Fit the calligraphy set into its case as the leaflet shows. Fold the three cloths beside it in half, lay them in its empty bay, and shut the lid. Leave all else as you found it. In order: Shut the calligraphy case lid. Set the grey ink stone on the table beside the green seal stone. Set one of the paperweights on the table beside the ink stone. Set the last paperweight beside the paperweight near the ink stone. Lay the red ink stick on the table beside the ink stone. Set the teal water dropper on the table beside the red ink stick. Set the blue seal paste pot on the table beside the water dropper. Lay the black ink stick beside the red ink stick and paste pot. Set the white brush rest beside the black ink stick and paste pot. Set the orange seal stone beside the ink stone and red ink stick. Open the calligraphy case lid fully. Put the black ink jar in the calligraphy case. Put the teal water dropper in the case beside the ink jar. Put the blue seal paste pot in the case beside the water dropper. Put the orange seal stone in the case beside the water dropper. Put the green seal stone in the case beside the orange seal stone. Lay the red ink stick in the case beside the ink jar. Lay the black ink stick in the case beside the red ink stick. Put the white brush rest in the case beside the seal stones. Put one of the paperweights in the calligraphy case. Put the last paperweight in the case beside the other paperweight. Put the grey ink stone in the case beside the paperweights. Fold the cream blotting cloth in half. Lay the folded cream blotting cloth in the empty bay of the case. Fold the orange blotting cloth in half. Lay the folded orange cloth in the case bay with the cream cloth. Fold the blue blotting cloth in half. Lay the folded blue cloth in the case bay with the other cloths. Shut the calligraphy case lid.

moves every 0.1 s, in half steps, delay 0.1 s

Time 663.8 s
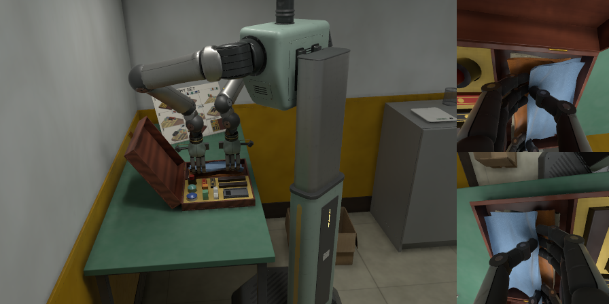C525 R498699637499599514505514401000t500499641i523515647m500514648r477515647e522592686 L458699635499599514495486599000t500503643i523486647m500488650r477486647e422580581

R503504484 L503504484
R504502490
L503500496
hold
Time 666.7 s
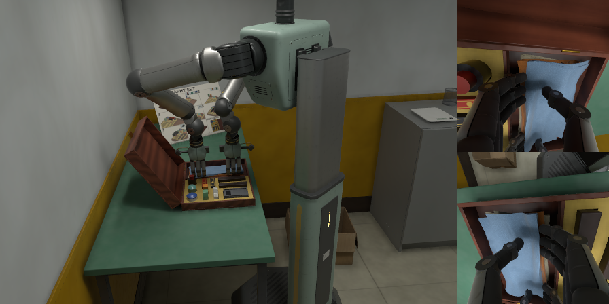C525 R498701634499599515505515401026t500476646i523519647m500519646r477519647e520594682 L459700631499599515495485599026t500524645i523481647m500480645r477481647e421582576

hold
hold
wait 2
R503494496 L503494496
R503490494498500500500 L503490494498500500500
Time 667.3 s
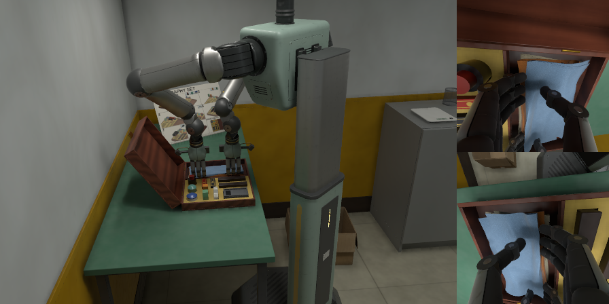C525 R498701633499599515505515401023t500479645i523519647m500519646r477519647e520594682 L459700631499599515495485599024t500521645i523481647m500480646r477481647e421582576

R503486494494500501500 L503486494494500501500
R503482494492500501500 L503482494492500501500
R505474497492498501500 L503474496490500500500
R504466501490500498500 L502468498488500500500
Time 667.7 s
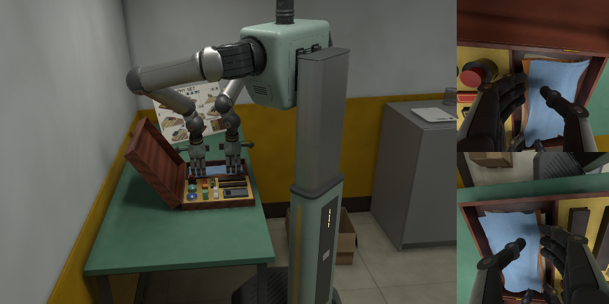C525 R498697632499599510506510401023t500479645i523519647m500519646r477519647e521592685 L459696630499599510495490599024t500521645i523481647m500480646r477481647e421579578

R503450505488502498500e512460536 L502458500488500500500
R504440513488502500500e509436542 L499452506490500498500
R499440530490510500500e517434545 L501448506492500499500
R496448548492520497500 L504448503494498501500
